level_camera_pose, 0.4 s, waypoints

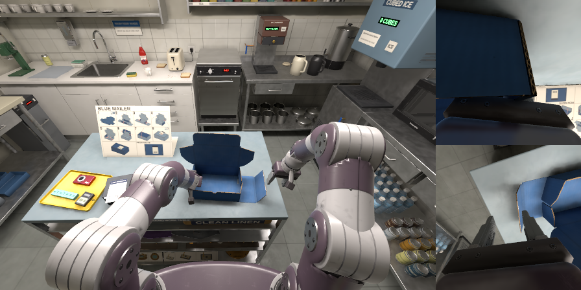R 258 643 442, -14 98 12, -99 -15 7, 58. L -131 741 519, -10 81 57, -98 -16 6, 20. Base. Head 0 43. Camera 1652, 0 69 73, 100 0 0
R564661360486598512401485507058 L467685380490581557402484506020 B500500500 E500500

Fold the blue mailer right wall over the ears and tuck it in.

R564662361480597511402479507042 L467687380485579559403477505012
